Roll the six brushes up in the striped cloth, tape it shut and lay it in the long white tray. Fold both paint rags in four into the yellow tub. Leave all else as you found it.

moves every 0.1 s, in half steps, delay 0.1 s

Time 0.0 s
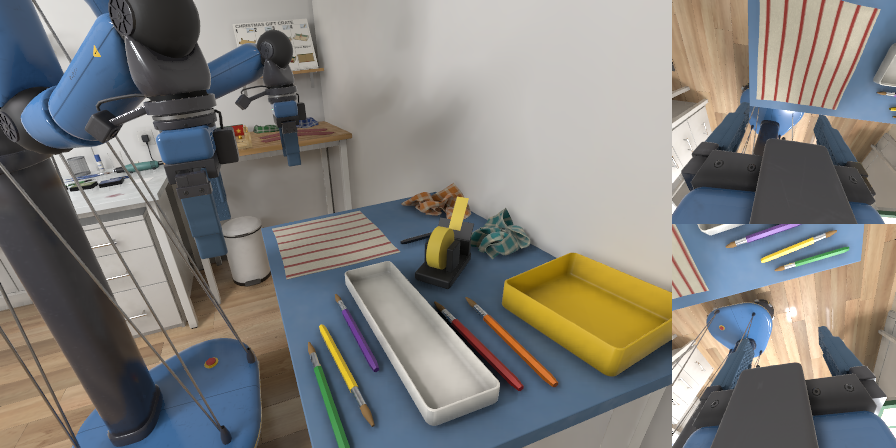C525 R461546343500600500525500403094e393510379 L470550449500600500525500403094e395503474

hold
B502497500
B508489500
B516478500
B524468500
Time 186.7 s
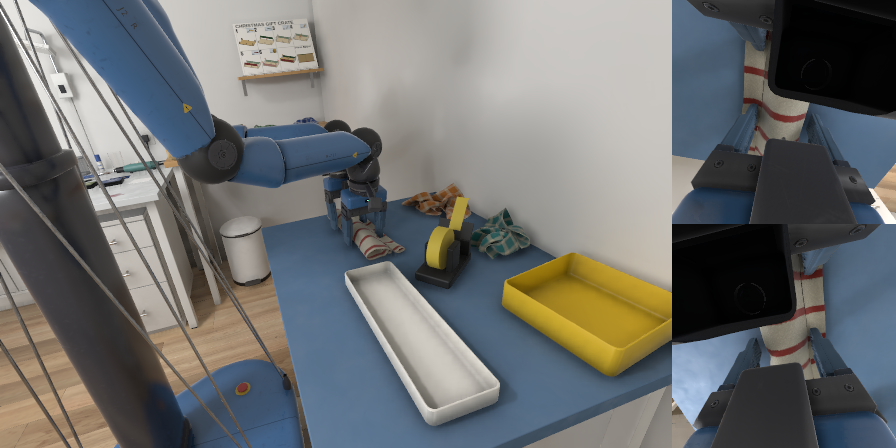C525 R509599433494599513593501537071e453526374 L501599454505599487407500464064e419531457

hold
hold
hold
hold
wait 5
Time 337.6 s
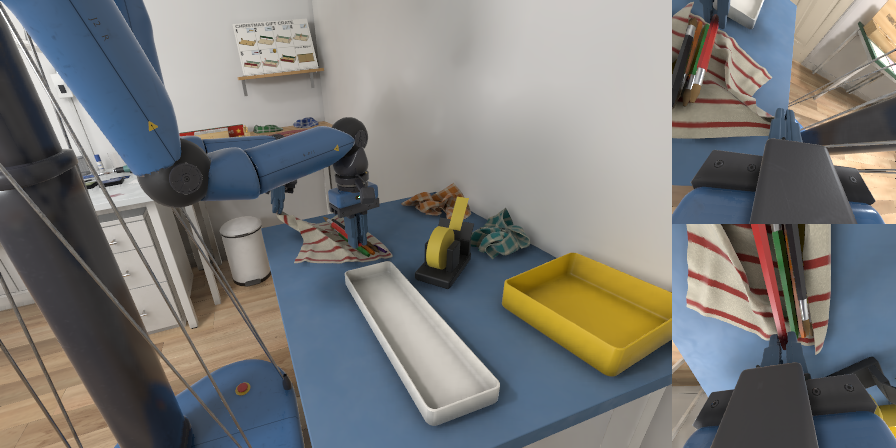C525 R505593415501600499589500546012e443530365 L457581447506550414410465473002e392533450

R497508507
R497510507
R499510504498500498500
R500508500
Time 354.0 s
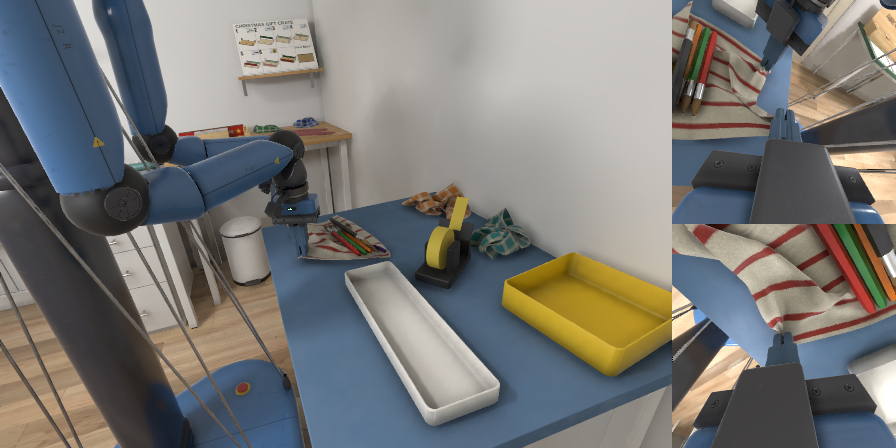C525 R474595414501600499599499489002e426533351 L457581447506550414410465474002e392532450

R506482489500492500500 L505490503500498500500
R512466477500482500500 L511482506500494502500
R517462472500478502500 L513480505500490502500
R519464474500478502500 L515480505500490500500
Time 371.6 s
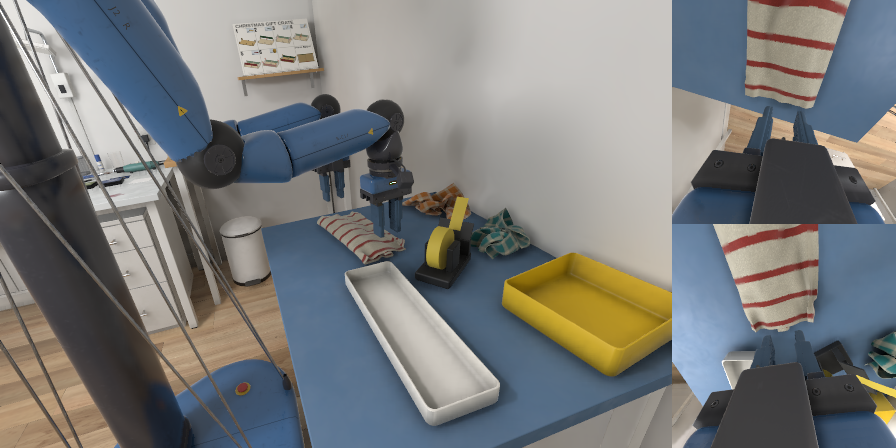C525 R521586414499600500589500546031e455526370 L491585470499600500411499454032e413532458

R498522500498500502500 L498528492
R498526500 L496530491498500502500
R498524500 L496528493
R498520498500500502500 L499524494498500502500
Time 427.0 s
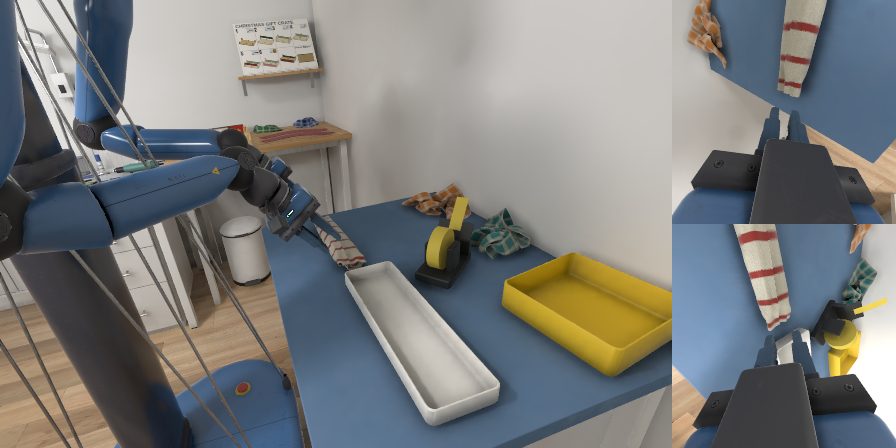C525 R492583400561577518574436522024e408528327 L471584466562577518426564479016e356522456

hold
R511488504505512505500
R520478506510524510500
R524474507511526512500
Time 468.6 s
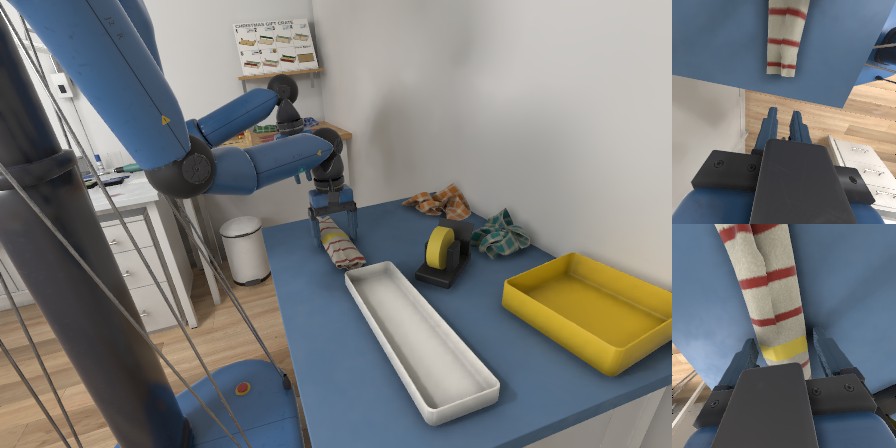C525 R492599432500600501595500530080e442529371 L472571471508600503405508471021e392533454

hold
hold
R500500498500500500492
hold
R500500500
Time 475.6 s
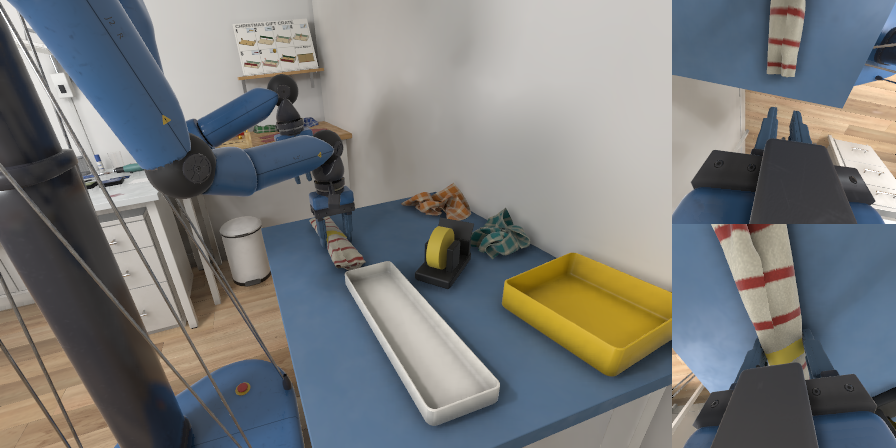C525 R492600432500600501595500530046e442529371 L472571471508600503405508471021e392533454

hold
hold
R500498500500500500495
hold
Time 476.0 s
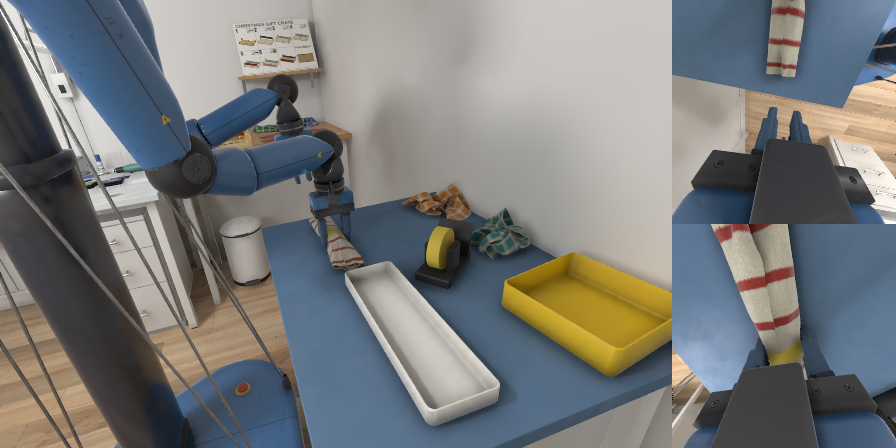C525 R492600433500600501595500530041e442529371 L472571471508600503405508471021e392533454

R500500500
hold
R500500500500500500494
hold
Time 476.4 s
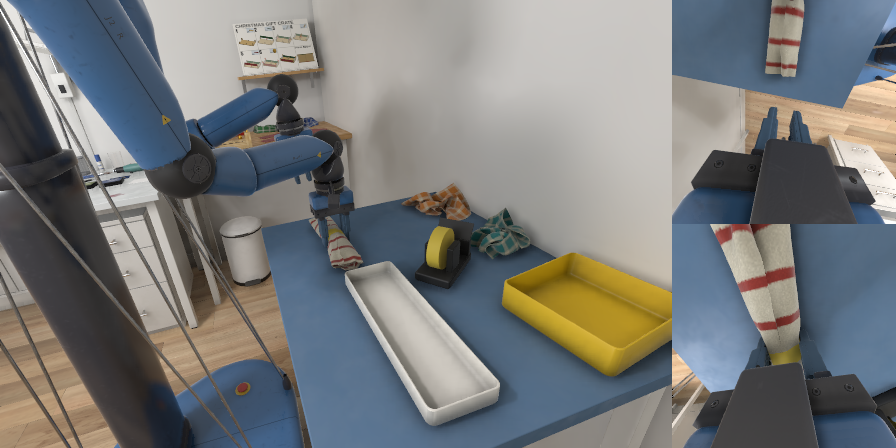C525 R492600433500600501595500530039e442529371 L472571471508600503405508471021e392533454

hold
hold
hold
hold
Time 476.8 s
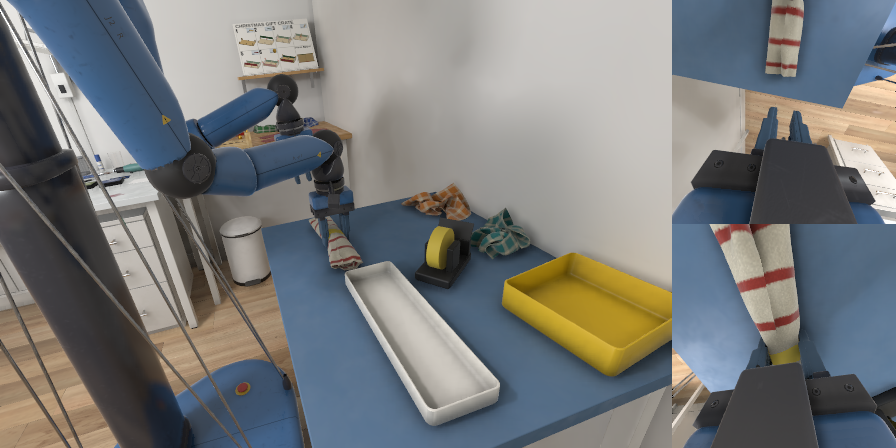C525 R492600433500600501595500530039e442529371 L472571471508600503405508471021e392533454

hold
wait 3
R500498500
hold
R500496500
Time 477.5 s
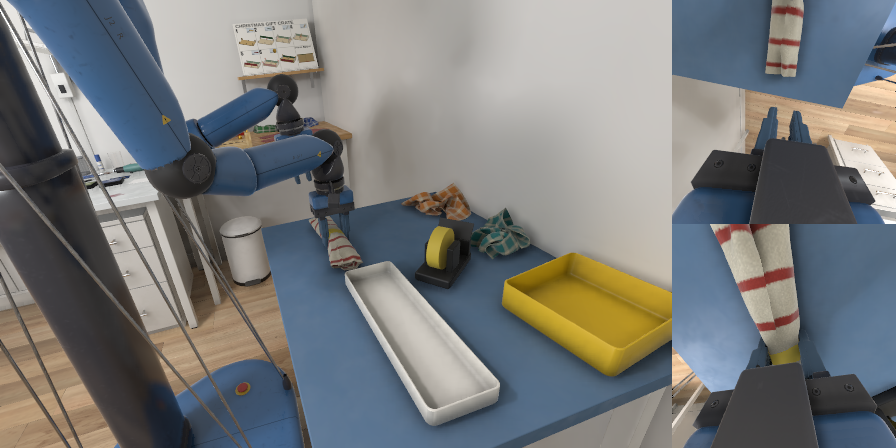C525 R492600433500600501595500530039e442529371 L472571471508600503405508471021e392533454

R500494500
R500494500
R500492500
R500492500
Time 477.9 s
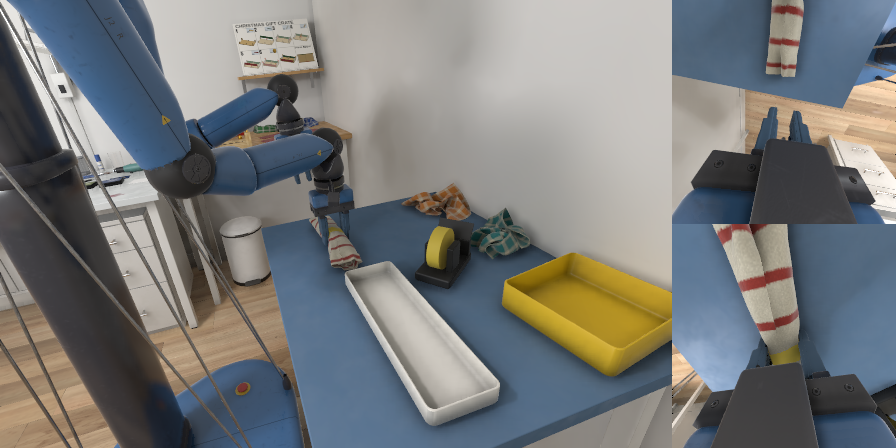C525 R492599433500600501595500530039e442529371 L472571471508600503405508471021e392533454

R500492500
R500490498
R500486498
R502486500
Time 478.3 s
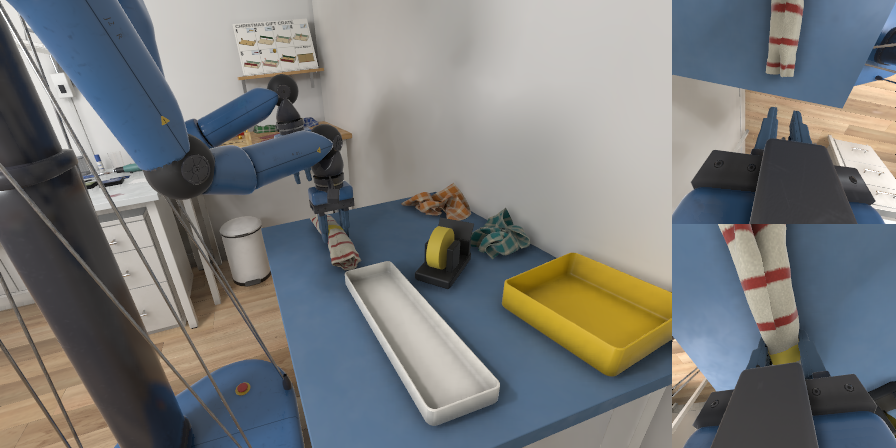C525 R492597432500600501595500530039e442529370 L472571471508600503405508471021e392533454

R502486500
R502484500
R500486498
R500490498
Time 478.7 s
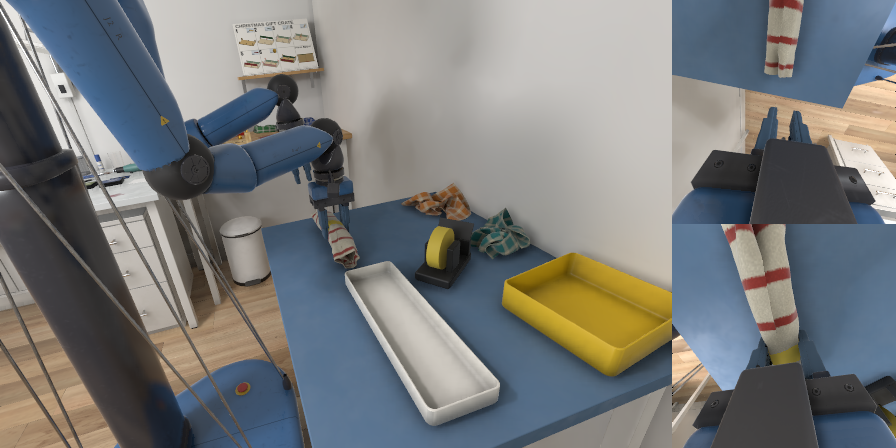C525 R492594432500600501595500530039e442530370 L472571471508600503405508471021e392533454

R500496500
hold
hold
R500486498
R502472498
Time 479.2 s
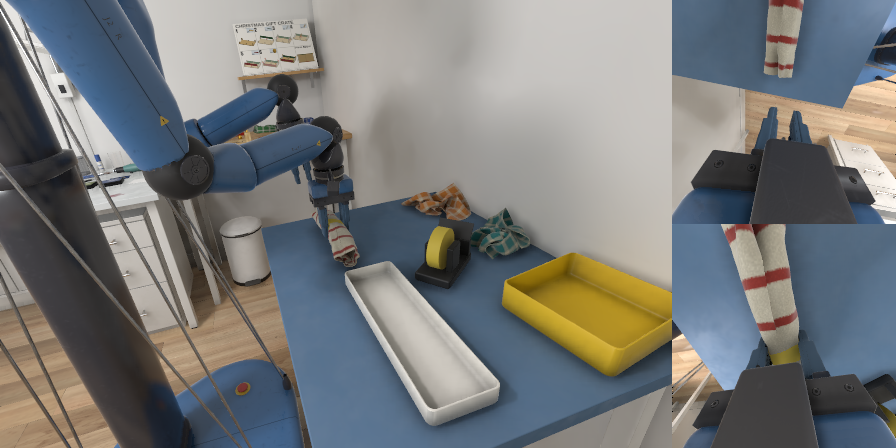C525 R492593432500600501595500530039e442530370 L472571471508600503405508471021e392533454

R503470495
R503472493
R504476491
R506480489
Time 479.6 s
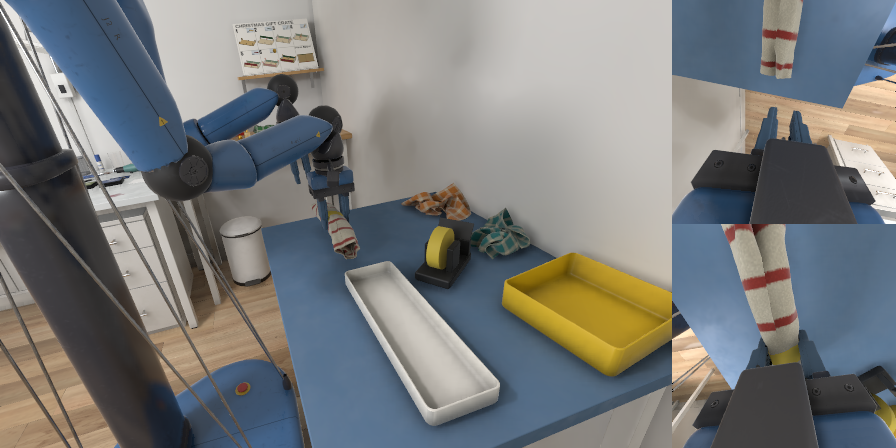C525 R493587431500600501595500530039e442530369 L472571471508600503405508471021e392533454

R505484487
R507488484
R509490476
R512492469
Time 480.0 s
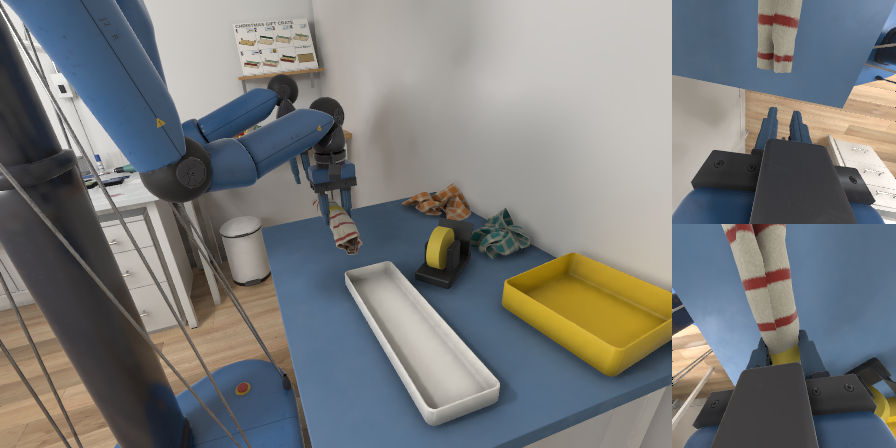C525 R495583428500600501595500530039e441530368 L472571471508600503405508471021e392533454

R515492462
R518492456
R518494449
R520494447
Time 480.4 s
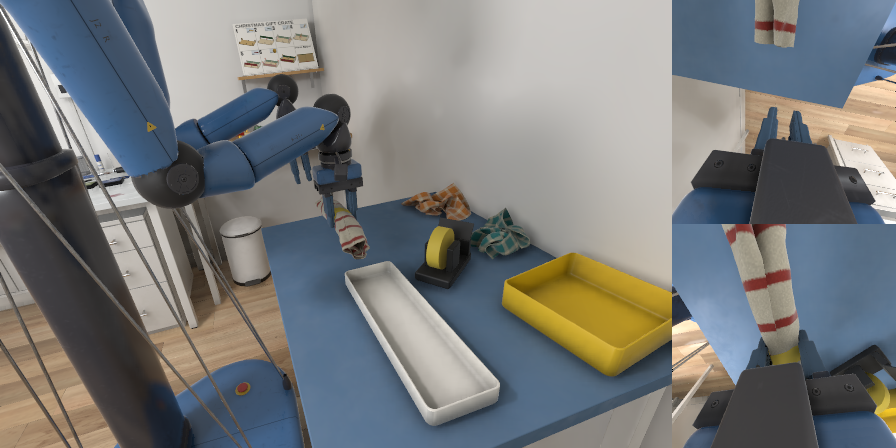C525 R498582420500600501595500530039e440531364 L472571471508600503405508471021e392533454

R520494447
R519496445498500500505
R520498447498500500505
R518498449500500500505
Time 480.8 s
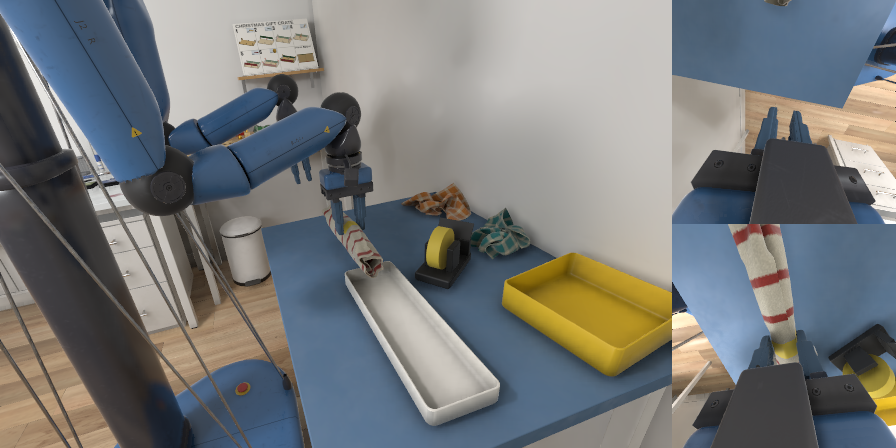C525 R502581408500600501595500530035e439532360 L472571471508600503405508471021e392533454

R516500450
R512500461
R507500482498500498496
hold
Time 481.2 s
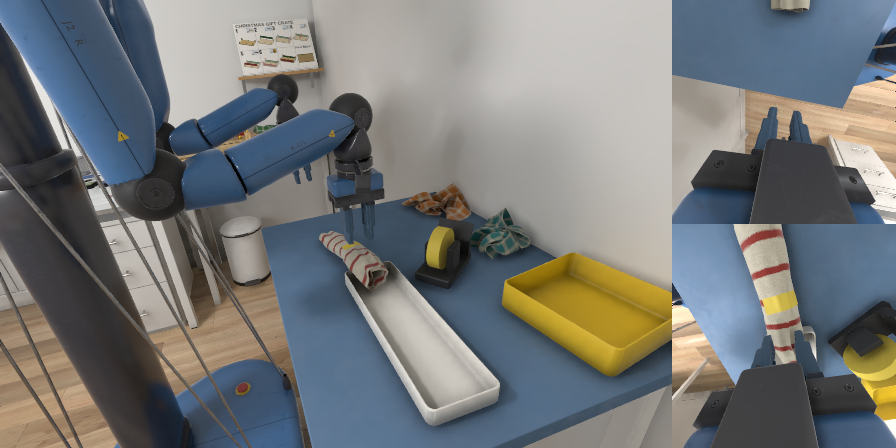C525 R506581398500600501595500530030e437532357 L472571471508600503405508471021e392533454

R500500500500500500496
hold
hold
hold
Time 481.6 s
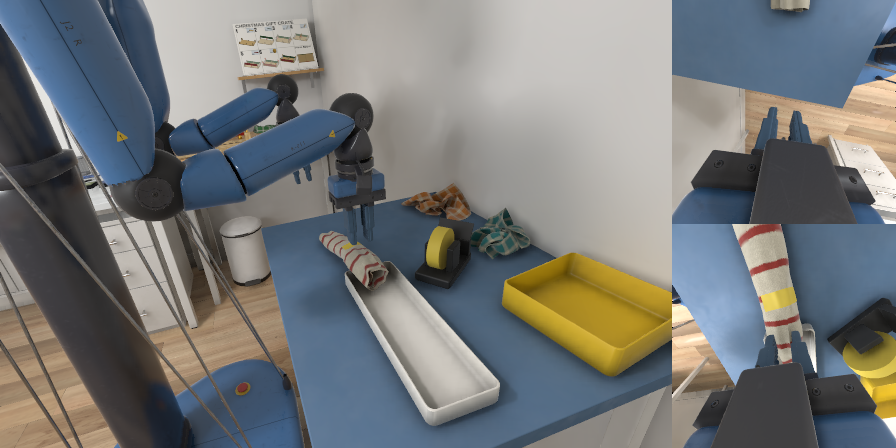C525 R506581397500600500595500530022e437532357 L472571471508600503405508471021e392533454

hold
hold
hold
hold
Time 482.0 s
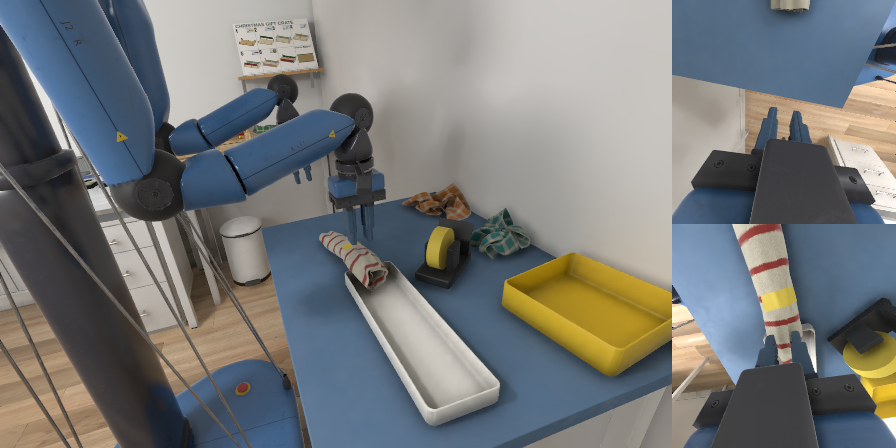C525 R506581397500600500595500530022e437532357 L472571471508600503405508471021e392533454

hold
hold
hold
R499498504498500498507
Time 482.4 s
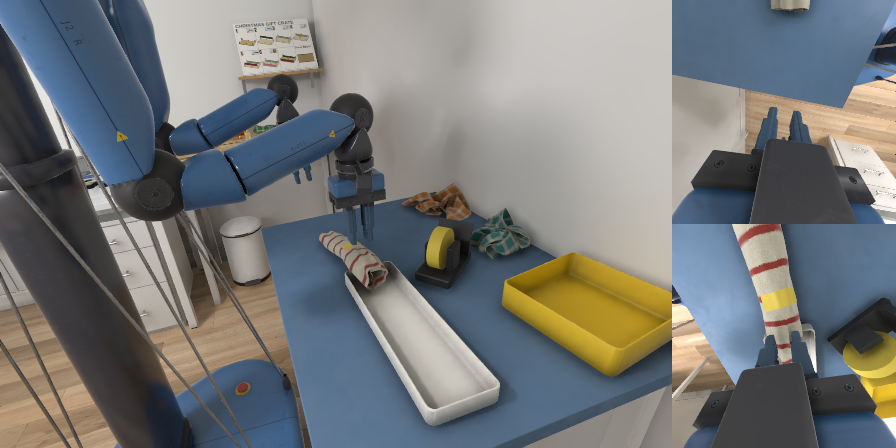C525 R506581397500600500595500530022e437532357 L472571471508600503405508471021e392533454

R496496509496500499515
R496496511494500499500
R497496513493498497523
R497496513495498497500
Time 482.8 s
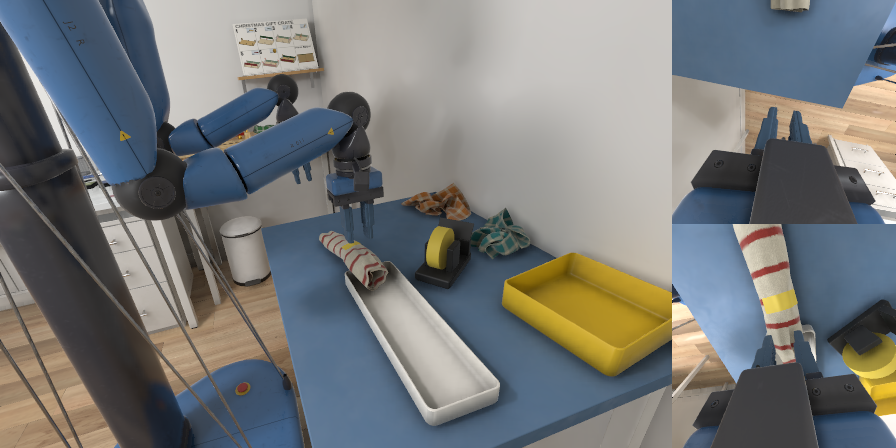C525 R506580398501600497595500530036e438532358 L472571471508600503405508471021e392533454

R495498513496500499508
R495500515494500499500
R495500517494500499508
R495498515496500499500
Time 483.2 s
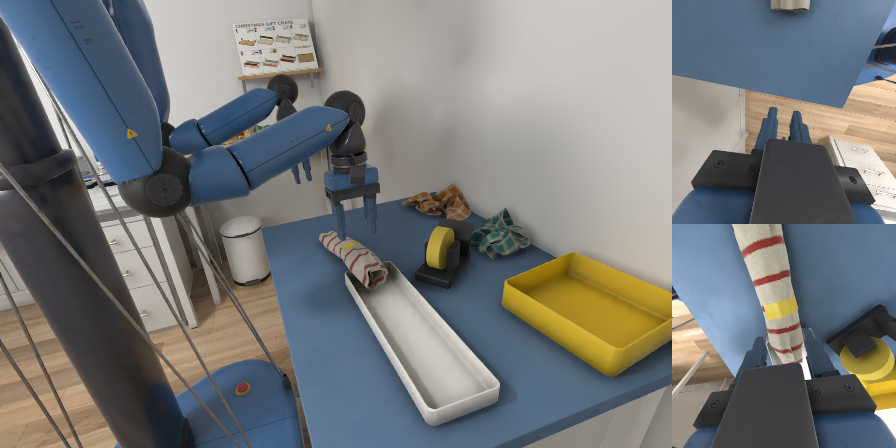C525 R505580402502600493595500531053e439532360 L472571471508600503405508471021e392533454

R493500518493500497508
R492504522493500497500
R493508524491500498507
R493514526491500498500
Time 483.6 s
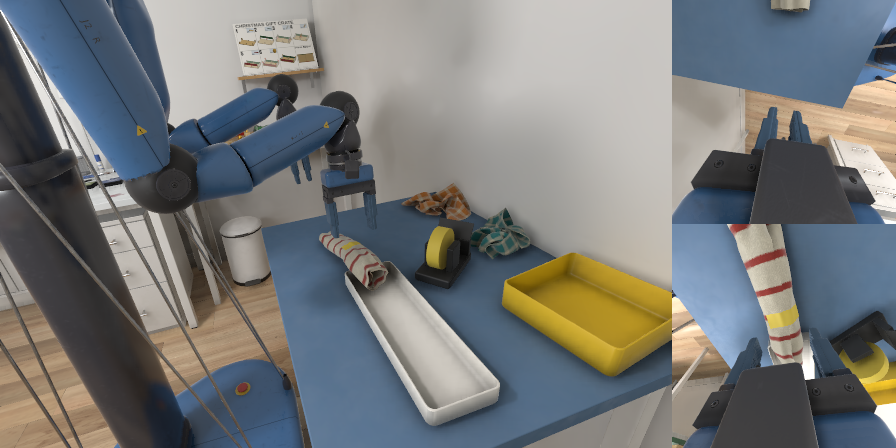C525 R503580406504599488595500531069e440531362 L472571471508600503405508471021e392533454

R495518526491500498506
R495518517493500497500
R496518509495500497500
R498520502
